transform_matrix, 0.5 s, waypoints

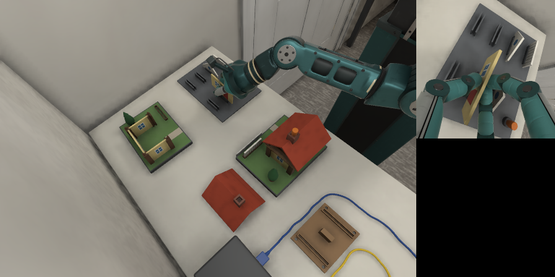R 245 -307 891, 8 -66 -75, -99 -11 0, 6, tips 0 -15 153, 9 5 152, -8 4 153. Base. Camera 493 116 1464, -17 -46 -87, -83 55 -13
matrix: 0.085 -0.993 0.077 0.245 -0.741 -0.115 -0.662 -0.307 0.667 -0.001 -0.745 0.891; gripper: 0.006; thumb: 0.000 -0.015 0.153; index: 0.009 0.005 0.152; middle: -0.008 0.004 0.153
base: 0.000 0.000 0.000

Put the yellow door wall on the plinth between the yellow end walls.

matrix: 0.085 -0.993 0.076 0.251 -0.740 -0.114 -0.663 -0.307 0.667 0.000 -0.745 0.898; gripper: 0.005; thumb: 0.000 0.004 0.143; index: -0.013 -0.007 0.138; middle: 0.013 -0.007 0.138
base: 0.000 0.000 0.001
